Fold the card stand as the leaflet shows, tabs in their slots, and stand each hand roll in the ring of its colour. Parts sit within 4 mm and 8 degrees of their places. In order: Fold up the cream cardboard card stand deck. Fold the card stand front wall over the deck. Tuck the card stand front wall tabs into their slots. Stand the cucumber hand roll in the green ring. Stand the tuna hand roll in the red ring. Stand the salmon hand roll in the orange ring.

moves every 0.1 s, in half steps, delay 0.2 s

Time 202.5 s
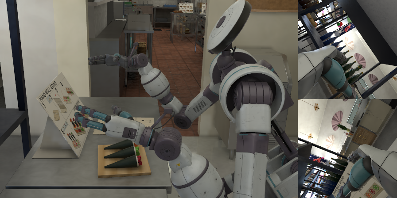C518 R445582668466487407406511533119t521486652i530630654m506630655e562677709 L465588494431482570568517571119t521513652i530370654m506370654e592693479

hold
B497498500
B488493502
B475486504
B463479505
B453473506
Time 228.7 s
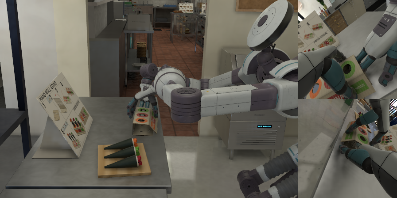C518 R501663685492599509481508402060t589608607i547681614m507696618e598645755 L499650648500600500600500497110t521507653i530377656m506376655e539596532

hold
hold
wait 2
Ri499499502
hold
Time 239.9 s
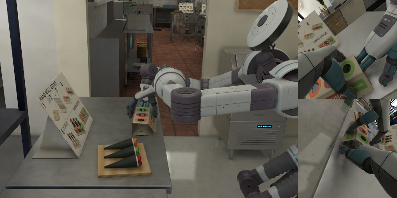C518 R501663685492599509481508402060t589608607i547682612m508696617e598645755 L499650648500600500600500497108t521505653i530377656m506376655e539596532

Ri501500500
hold
R500534504i500499501
Ri500499501
Ri500499502
hold
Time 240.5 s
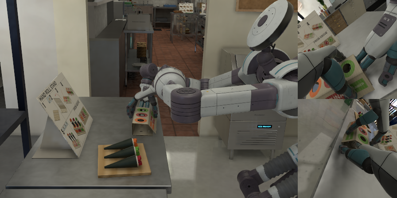C518 R501663685493599509481508402060t589608607i547681613m508696618e598645755 L499650648500600500600500497107t521505653i530377656m506376655e539596532

hold
hold
Ri500499502
hold
Ri500498502
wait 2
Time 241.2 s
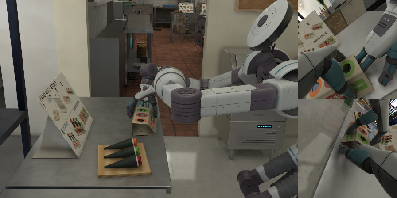C518 R501663685493599509481508402060t589608607i547681614m508696618e598645755 L499650648500600500600500497107t521505653i530377656m506376655e539596532

Ri500498503
hold
Ri499498503
hold
hold
Rm500466531
Ri500498503
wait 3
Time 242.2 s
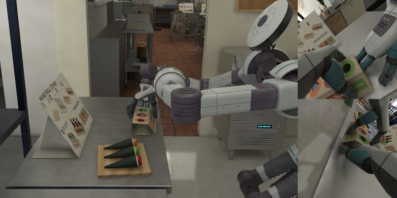C518 R501663685493599509481508402060t589608607i547681614m508696618e598645755 L499650648500600500600500497107t521505653i530377656m506376655e539596532

hold
Ri499497503
hold
hold
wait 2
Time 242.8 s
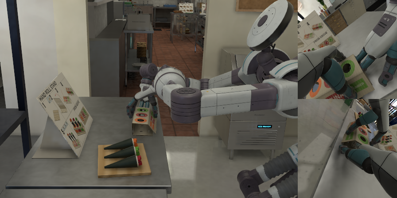C518 R501663685493599509481507402059t589608607i547680614m508696618e598646755 L499650648500600500600500497107t521505653i530377656m506376655e539596532

hold
Ri500498504
hold
hold
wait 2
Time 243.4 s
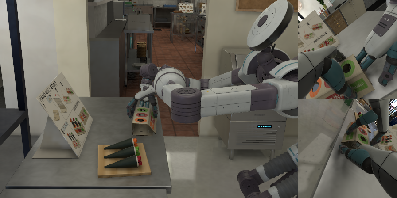C518 R501663685493599509481507402059t589608607i547681615m508695618e598645755 L499650648500600500600500497107t521505653i530377656m506376655e539596532

L498504500
L502504500500500500500
Lt500494501i500501500m500502500
Ri501498503
Rm501466531 L492506502500500500500i500502500
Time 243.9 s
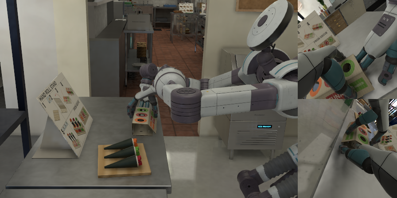C518 R501663685493599509481507402059t589608607i547681615m508695618e598645755 L500650648500600500600500497106t521503654i530377656m506377655e539596532

hold
hold
L492504502500500500500
hold
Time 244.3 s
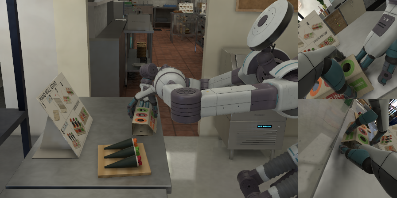C518 R501663685493599509481507402059t589608607i547680615m508695619e598645755 L500650648501600500600499497104t521503654i530379656m506378655e539596532

Ri500498502
Lt501495501
Ri500498501
Ri500499500
Ri500499499
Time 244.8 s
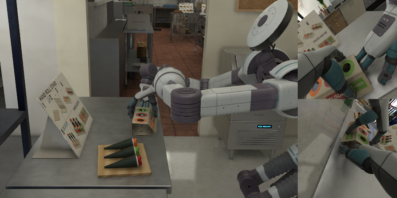C518 R501663685493599509481507402058t589608607i547679616m508695619e598646755 L500650648501600500600499497104t521503654i530379656m506378655e539596532

Ri500500497 L494506500
Ri500502496m500467530
Ri500501496
hold
Ri501501498
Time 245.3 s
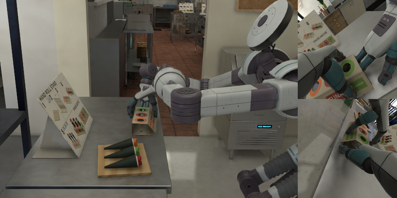C518 R501663685493599509481507402059t589608607i546680614m508696618e598646755 L500650648501600500600499497104t521503654i530379656m506378655e539596532

hold
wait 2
Ri502501499
Ri502501500
Ri502500501
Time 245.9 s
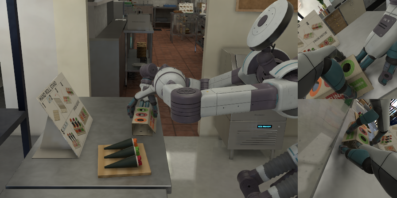C518 R501663685492599509481508402059t589608607i546680614m508696618e598645755 L500650648501600500600499497104t521503654i530379656m506378655e539596532

Ri501500500m500466531
Ri500499501
hold
Ri500499502
hold
Ri499499502
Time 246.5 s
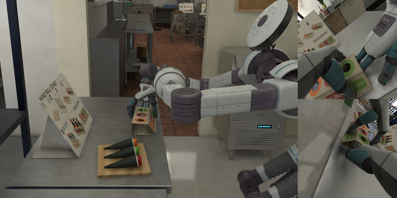C518 R501663685493599509481508402060t589608607i548681613m508696618e598645755 L500650648501600500600499497104t521503654i530379656m506378655e539596532

hold
Ri499499502
hold
Ri499498502
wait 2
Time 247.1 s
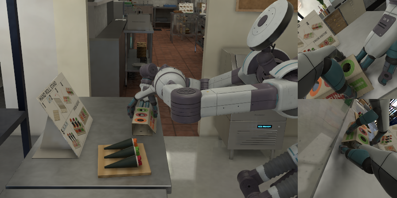C518 R501663685493599509481508402060t589608607i547681614m508696618e598645755 L500650648501600500600499497104t521503654i530379656m506378655e539596532

Ri499498503
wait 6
Ri500498503
hold
Rm501467531
hold
hold
hold
hold
Rm501467531
hold
Lm500501500
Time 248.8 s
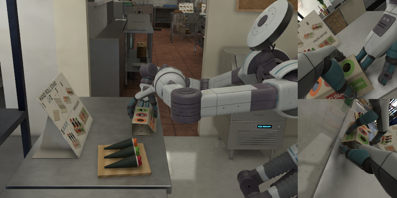C518 R501663685493599509481508402059t589608607i547681615m508695619e598645755 L500650648501600500600499497104t521503654i530379656m506378655e539596532

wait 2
Lt500495500
Rm501467530
Li500501500
Lt500494501m500501500
Ri499499502m501468530 Li500501500
Li500501500m500501500
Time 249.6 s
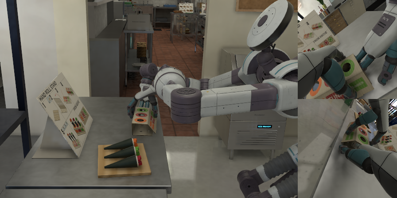C518 R501663684493599509481508402059t589608607i547680616m508695619e598645755 L500650648501600500600499497101t521502653i530381656m506380654e539596532

hold
Ri499499501m501468529
hold
Ri499499500
Ri499500499
Ri500500498
Ri500501498 L492506502
Ri500501497
Ri500501496 Lt501494501
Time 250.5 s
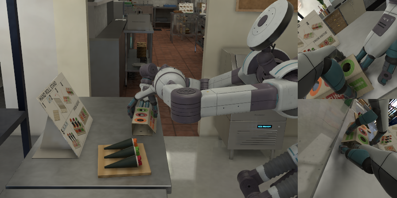C518 R501663684493599509481507402058t589608607i547679616m508695620e598645755 L500650648501600500600499497101t521502653i530381656m506380654e539596532

Ri500502495
Ri500502495
Rm500468530
Rm500467531
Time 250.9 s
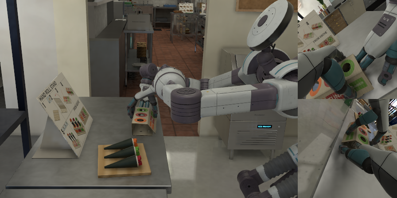C518 R501663685493599509481508402059t589608607i546680614m508696618e598645755 L499650648501600500600499497101t521502654i530381656m506380654e539596532

Ri501502498m500466532
hold
Ri501500500
Ri501500500
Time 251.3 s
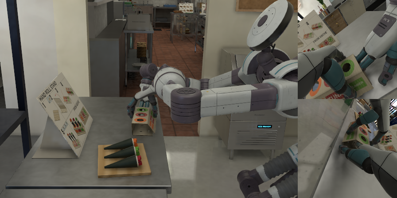C518 R501663685492599509481508402060t589608607i546682613m508696618e598645755 L499650648501600500600499497101t521501654i530381656m506380654e539596532

hold
Ri501500500m500466532
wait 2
Ri502500501
hold
Rm500466531
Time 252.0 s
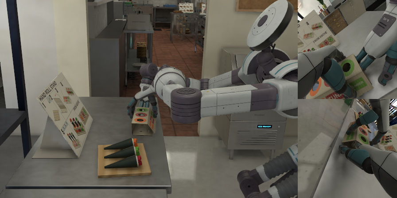C518 R501663685492599509481508402060t589608607i547681613m508695618e598645755 L499650648501600500600499497100t521501654i530381656m506380654e539596532

hold
Ri500499501
Ri500499502 L490504502
L486504501
L484504501t501499501i500498500m500498500
L486504501t501504500i500495499m500496500
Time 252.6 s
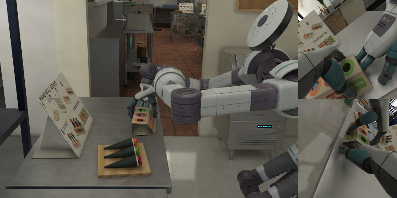C518 R501663685493599509481508402060t589608607i548681614m508695619e598645755 L499650648501600500600499497101t521502654i530381656m506380654e539596532

Ri499499502 Lt500505500i500494499m500495500
Lt500504500i500496499
L496506500
L500506500i500503500m500503500
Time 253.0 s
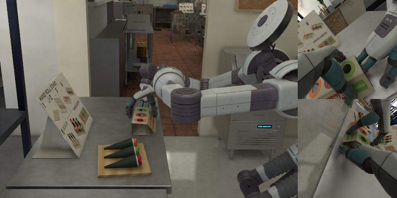C518 R501663685493599509481508402059t589608607i547681614m508695619e598645755 L498650648501600500600499497114t521510653i530375655m506376655e539596533

L502506500500500502500t501495501i500502500m500501500
Ri500498502 L502506502t500491502i500503501m500502500
L500506502
L498506502500500502500t500492502i500503501m500502500
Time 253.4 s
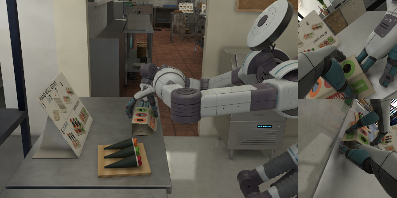C518 R501663685492599509481507402059t589608607i547681615m507695619e598645755 L499650648501600500600499497113t521510653i530377655m506377655e539596532

Ri500499500 L496506500
Ri500500499 L496506500
L494506500500500502500
Ri500500499
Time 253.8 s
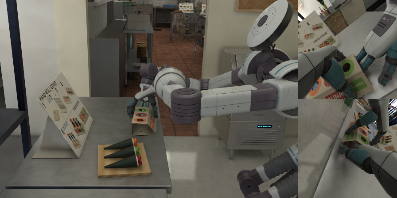C518 R501663684493599509481507402059t589608607i547680616m507695619e598646755 L499650648500600500600500497106t521506654i530380656m506378655e539597532

Ri500500498
Ri500500498m501467530
Ri500501496
Ri500502495
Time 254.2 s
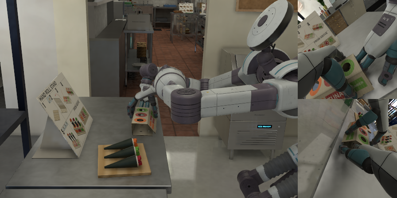C518 R501663684493599509481507402059t589608607i547680616m507695619e598646755 L499650648500600500600500497106t521506654i530380656m506378655e539597532

hold
hold
Ri500500499
Ri501500500
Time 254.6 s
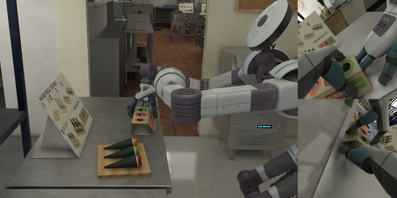C518 R501663685492599509481508402059t589608607i546680613m508696618e598645755 L499650648500600500600500497106t520505654i530380656m506378655e539597532

Ri500500501 L496506502500500502500
L496508502500500504500
Ri501501500m501466531 L496508500500500506500
Ri501502498 L496508500i500501500
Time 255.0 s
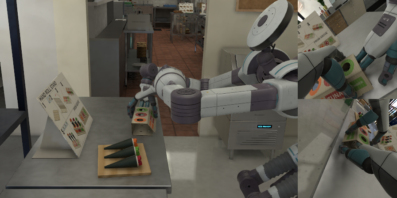C518 R501663685492599509481508402059t589608607i546680614m508695619e598645755 L500650648499600500600501497106t520505654i530380656m506378655e539597532

Ri501501499 L496508500502500504500
L496508502502500504500e500496498
Ri500500501 L496508500500500504500
L496506502500500504500
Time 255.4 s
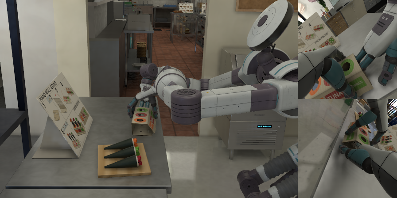C518 R501663685492599509481508402060t589608607i547682613m508696618e598646755 L500651648496600501600504497105t520505654i530380656m506378655e540597532

Ri500499502m502466531
hold
hold
Ri500498502
L494508500t502497500
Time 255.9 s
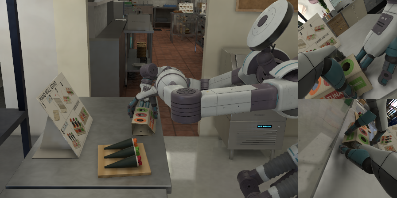C518 R501663685492599509481507402060t589608607i547682613m508695618e598646755 L500650648495600501600505497105t520505654i530380655m506378655e539596532

hold
Ri499498502
Ri499498503 Lt501496501
L496506502500500502500
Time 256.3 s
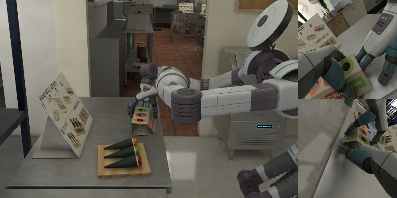C518 R501663685492599509481507402059t589608607i547681614m508695618e598646755 L500651648495600501600505497106t521506653i530380655m506378655e540596532

hold
L496508500500500502500
hold
L496508500500500502500
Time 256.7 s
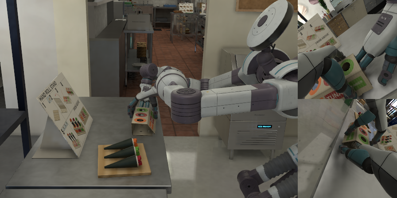C518 R501663685492599509481507402059t589608607i547681614m508695618e598646755 L500651648494600501600506497105t521505654i530379655m506378655e540596532

hold
Li500502500
Ri500498503 L494506502500500502500
hold
hold
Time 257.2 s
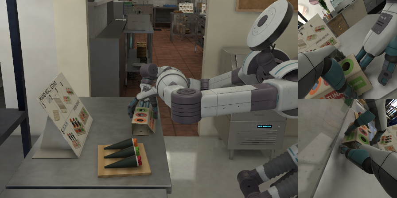C518 R501663685492599509481507402059t589608607i547681614m508695618e598646755 L500651648494600501600506497105t521505654i530380655m506378655e540596532

L494506500500500500500
L494504500500500498500t501497501
Lt500499500i500501500
Lt500501500i500499500
Lm500499500
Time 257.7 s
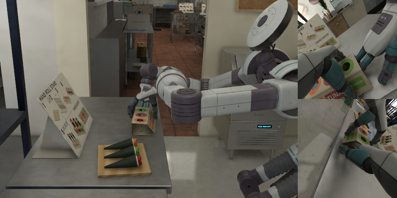C518 R501663685492599509481507402059t589608607i547681615m508695619e598646755 L500650648495600501600505497105t521505654i530380655m506378655e540596532

Lt500501500i500498500m500498500
hold
Lt501500500m500502500
Li500503500m500505500
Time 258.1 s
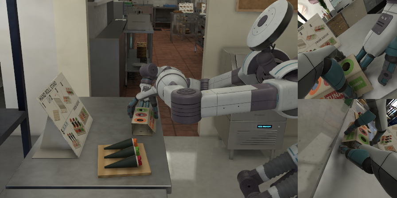C518 R501663685493599509481507402059t589608607i547681615m508695619e598646755 L500650648495600501600505497110t520508653i530379655m506377655e540596532

hold
Li500503499m500505500
Lt501497501i500498500m501500500
Lt501492502i500501501m500501500
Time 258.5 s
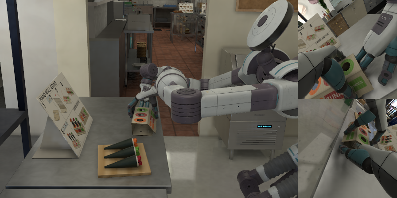C518 R501663685493599509481507402059t589608607i547681615m508695619e598646755 L500650648495600501600505497108t521510653i530381655m506382655e540596532

hold
Ri499498503 Lt501491501i500504500m500502500
hold
hold
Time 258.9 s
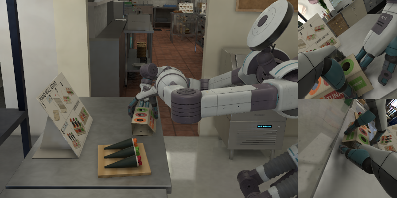C518 R501663685493599509481507402059t589608607i547681615m508695619e598646755 L500650648495600501600505497105t521507653i530381655m506383655e540596532

hold
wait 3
Lt500495502
hold
Ri499498502 Lt500493501i500503500m500501500
